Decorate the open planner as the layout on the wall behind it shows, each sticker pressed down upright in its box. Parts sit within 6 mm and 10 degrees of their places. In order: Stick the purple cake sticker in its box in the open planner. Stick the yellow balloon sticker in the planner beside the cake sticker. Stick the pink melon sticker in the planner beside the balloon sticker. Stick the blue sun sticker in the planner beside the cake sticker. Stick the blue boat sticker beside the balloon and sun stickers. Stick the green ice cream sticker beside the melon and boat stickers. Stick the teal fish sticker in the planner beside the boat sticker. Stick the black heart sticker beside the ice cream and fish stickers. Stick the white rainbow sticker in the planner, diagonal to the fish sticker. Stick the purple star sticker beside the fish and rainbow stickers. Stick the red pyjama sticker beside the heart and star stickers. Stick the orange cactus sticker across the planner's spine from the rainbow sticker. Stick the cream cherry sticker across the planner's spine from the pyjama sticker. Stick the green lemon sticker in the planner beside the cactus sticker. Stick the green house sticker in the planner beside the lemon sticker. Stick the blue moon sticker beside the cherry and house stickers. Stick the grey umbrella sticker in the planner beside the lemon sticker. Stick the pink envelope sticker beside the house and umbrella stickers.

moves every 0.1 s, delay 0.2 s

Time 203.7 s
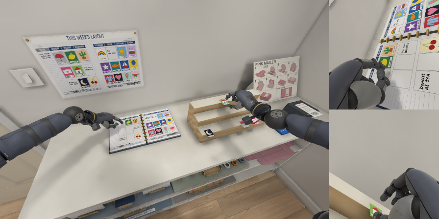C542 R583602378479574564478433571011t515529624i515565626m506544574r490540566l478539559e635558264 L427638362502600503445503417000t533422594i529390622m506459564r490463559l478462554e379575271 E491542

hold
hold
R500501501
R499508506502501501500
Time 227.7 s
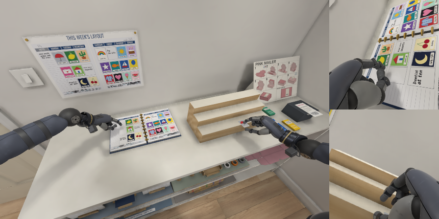C542 R603622355450569552478432570010t515529624i515564625m506544574r490540566l479539559e637555257 L427637358502600502445503417000t533422594i529390622m506459564r490463559l478462554e377573268 E491542

R506504504 L477503523
R502501501500500500500 L485503515
L492501507
hold
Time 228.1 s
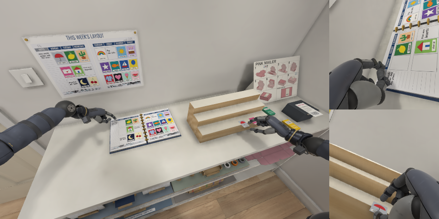C542 R612625358447570548475433570010t515529624i515564625m506544574r490540566l479539559e636559260 L414638372502600502445503417000t533422594i529390622m506459564r490463559l478462554e382576275 E491542

L500500500
hold
R499501501
R498508505501500501500
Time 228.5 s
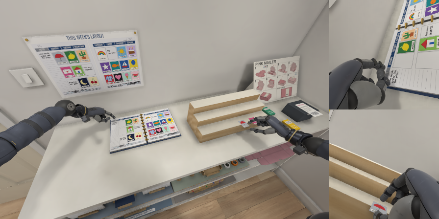C542 R612625358447570549476433570010t515529624i515564625m506544574r490540566l479539559e636559260 L413638373502600503445503417000t533422594i529390622m506459564r490463559l478462554e384576277 E491542

R497516510503501502500
R496516513503501502500
R497510513503501502500t500503500i500496500
R498504508t500504500
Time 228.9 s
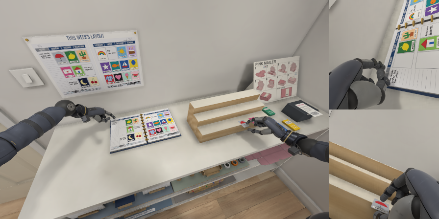C542 R611629361446568551477431568010t515529624i515564625m506544574r490540566l479539559e635562263 L413638373502600503445503417000t533422594i529390622m506459564r490463559l478462554e384576277 E491542

R498501503i500495500
Rt500504500i500495500
R500500499t500504500i501495500
R501500498i501495500
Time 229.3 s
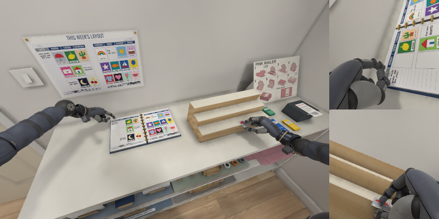C542 R610631364446566552479429567004t515533624i516560625m506544574r490540566l479539559e633566267 L413638373502600503445503417000t533422594i529390622m506459564r490463559l478462554e384576277 E491542

R501499498t500504500i501495500
R501498497t500504500i500499500
R501498497t500504500i500501499
R500498498t500504500
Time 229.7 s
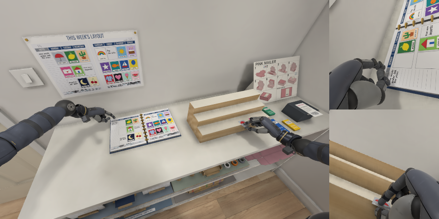C542 R611631363446566552479429567000t515537624i516555626m506544574r490540566l479539559e633566266 L413638373502600503445503417000t533422594i529390622m506459564r490463559l478462554e384576277 E491542

R500497500i500499500
Rt500503499i500494499r500500499
Rt501506497i502489497m500500497r500500497l500500498
Rt501510496i502487496
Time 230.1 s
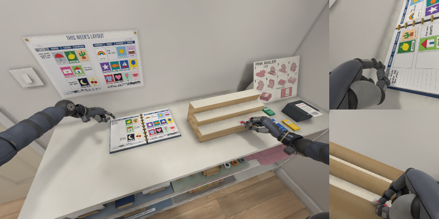C542 R611630363446566552479429567000t515541624i516556626m506544574r490540566l479539559e634565266 L413638373502600503445503417000t533422594i529390622m506459564r490463559l478462554e384576277 E491542

Rm500500497r500500497l501500497
R500499499m500500497r500500497
R500495498m500500497r500500497l501501498
R500490498m500500497r500500497l500500498
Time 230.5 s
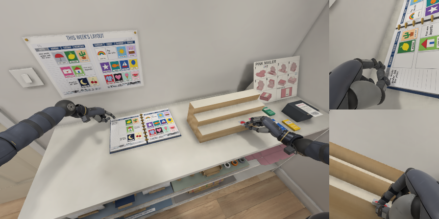C542 R611630363446566552479429567000t515541624i516553625m506544571r490540563l479539557e634565266 L413638373502600503445503417000t533422594i529390622m506459564r490463559l478462554e384576277 E491542

R501482497m500500497r500500497l500500498
R500477496m500500497l500500498
R493476495m500500497r500501497l500501498
R483477494500501501500m500500497l500501498
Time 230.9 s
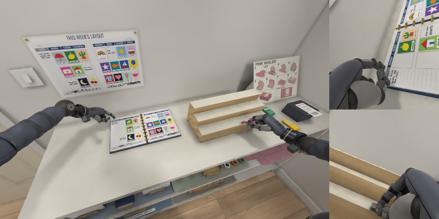C542 R611624362446566552479429567000t515542624i517552625m506544567r490540559l479540554e635562264 L413638373502600503445503417000t533422594i529390622m506459564r490463559l478462554e384576277 E491542

R469477492
R458478491499501501500m500501498r499501499l500501499
R451481492499502501500
R449485494
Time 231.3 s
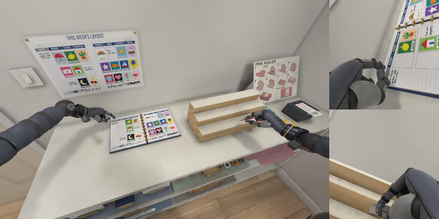C542 R601614359446566553480429568000t515542624i517552625m506544563r490541557l479541552e636555257 L413638373502600503445503417000t533422594i529390622m506459564r490463559l478462554e384576277 E491542

R448488497500501502500r500502499
R448490499500501502500
R447493499500501501500
R446495500500501501500
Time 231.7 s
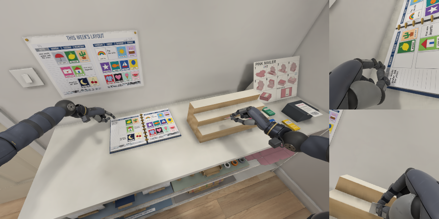C542 R579608357446565554483429569000t515542624i517552625m506545562r490543556l478542551e637552255 L413638373502600503445503417000t533422594i529390622m506459564r490463559l478462554e384576277 E491542

R446497502
R446499503499501500500e492518529
R447501504499502500500e489518533
R447501505e485519537
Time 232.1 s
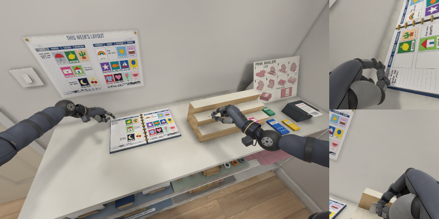C542 R556606358446564554485429569000t515542624i517552625m506545562r490543556l478542551e636558262 L413638373502600503445503417000t533422594i529390622m506459564r490463559l478462554e384576277 E491542

R447504505500502500500
R447505506500502501500
R447506506
R448506508499501501500
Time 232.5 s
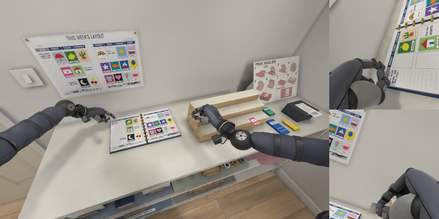C542 R533607360447564555487430570000t515542624i517552625m506545562r490543556l478542551e629567277 L413638373502600503445503417000t533422594i529390622m506459564r490463559l478462554e384576277 E491542

R448507508
R448508508500501500500
R448509509500502500500e456517535
R448510509500502501500e454517531
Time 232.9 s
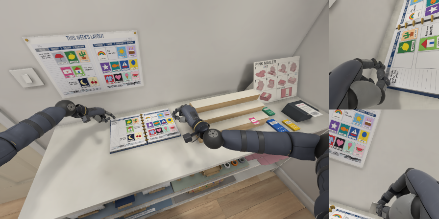C542 R510610363446564555489430571000t515542624i517552625m506545562r490543556l478542551e615577294 L413638373502600503445503417000t533422594i529390622m506459564r490463559l478462554e384576277 E491542

R448510510500501501500e452517526
R449512510500501501500e451517521
R450512510500501501500
R450513510499502501500
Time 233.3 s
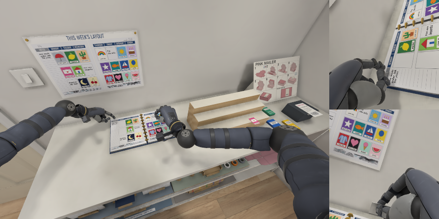C542 R487615367447564556491431571000t515542624i517552625m506545562r490543556l478542551e595584308 L413639373502600503445503417000t533422594i529390622m506459564r490463559l478462554e384576277 E491542

R450513511
R450515512500501501500
R451517512500501501500
R452518512500502501500e445509500
